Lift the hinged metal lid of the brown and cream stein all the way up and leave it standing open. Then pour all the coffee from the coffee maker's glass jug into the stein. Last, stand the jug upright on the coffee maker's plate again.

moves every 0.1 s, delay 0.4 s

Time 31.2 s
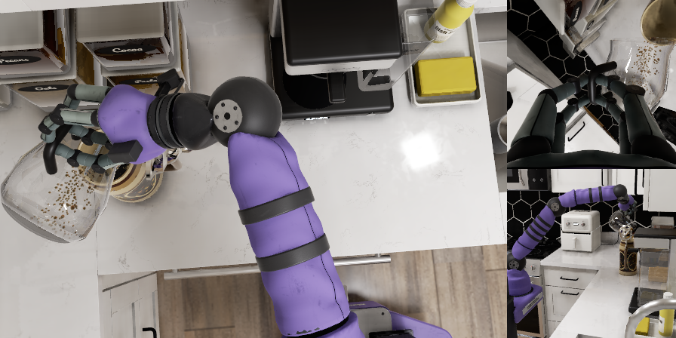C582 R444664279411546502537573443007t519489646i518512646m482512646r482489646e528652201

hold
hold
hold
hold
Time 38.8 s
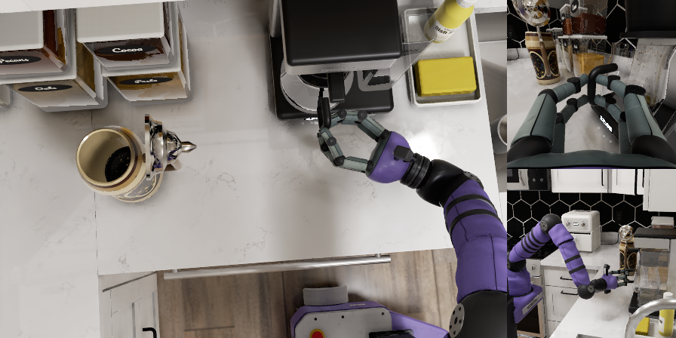C582 R536734296411501546546496589007t519489646i518513646m482511645r482488646e574667219

R500501499498500500500
hold
hold
hold
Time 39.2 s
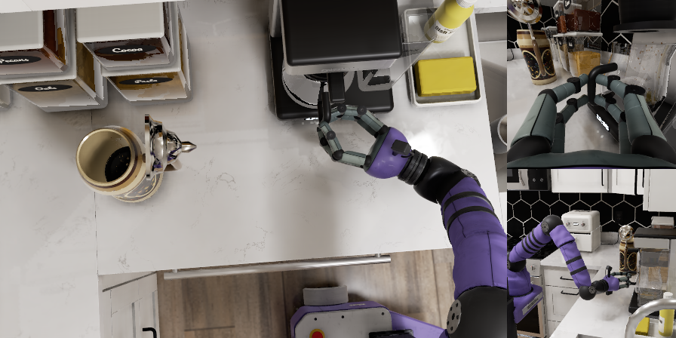C582 R536735297412503547547498588007t519489646i518512646m482511646r482488646e574667220

hold
hold
hold
hold
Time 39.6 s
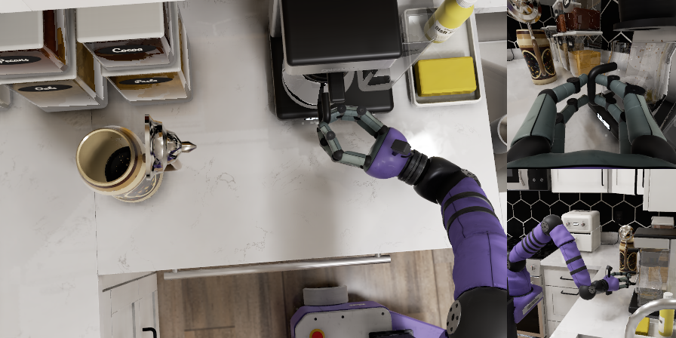C582 R536736297412504547547499588007t519489647i518512646m482511646r482488646e574667220

hold
hold
hold
hold
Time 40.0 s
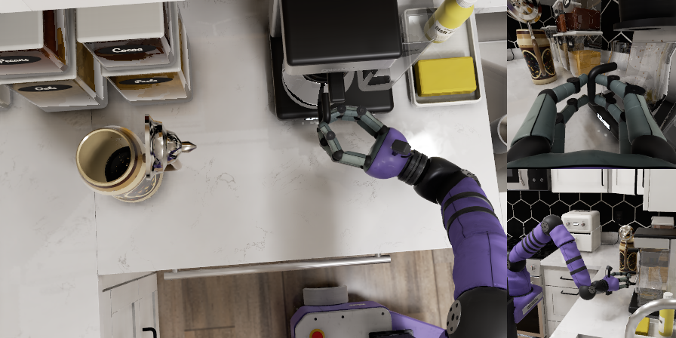C582 R536736297412503547547499588007t519489647i518512646m482511646r482488646e574667220

hold
hold
hold
hold
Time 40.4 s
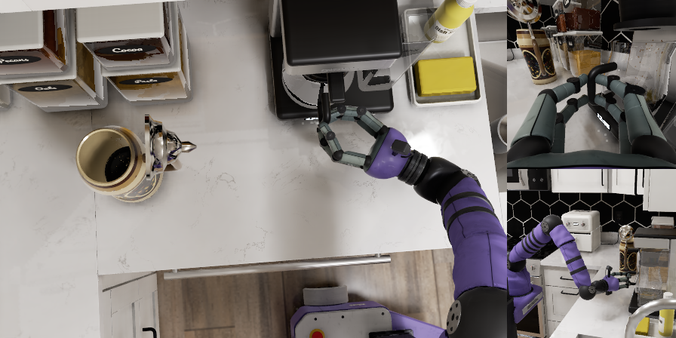C582 R536736297412503547547499588007t519489647i518512646m482511646r482488646e574667220

hold
hold
Ri500460472m500464477
hold
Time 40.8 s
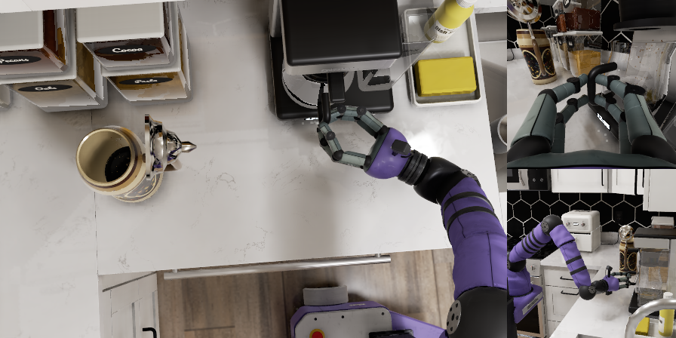C582 R536736297412503547547499588007t519489647i518512646m482511646r482488646e574667220

hold
hold
hold
hold
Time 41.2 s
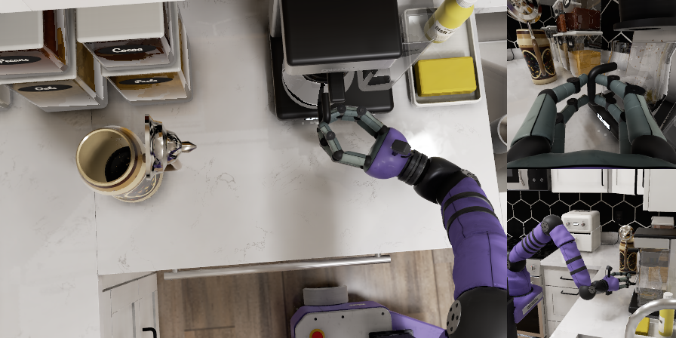C582 R536736297412503547547499588007t519489646i518512646m482511646r482488646e574667220

hold
hold
hold
hold
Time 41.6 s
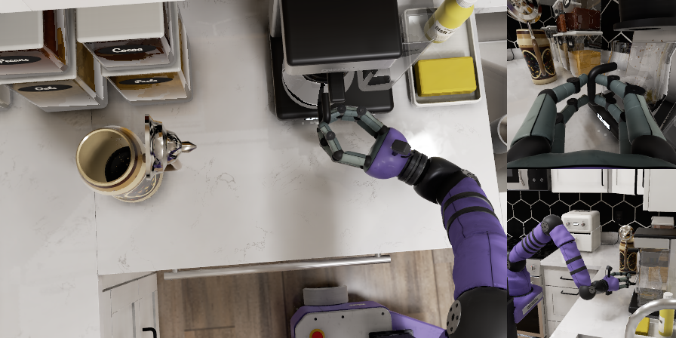C582 R536736297412504547547499588007t519489646i518512646m482511646r482488646e574667220

hold
hold
hold
hold
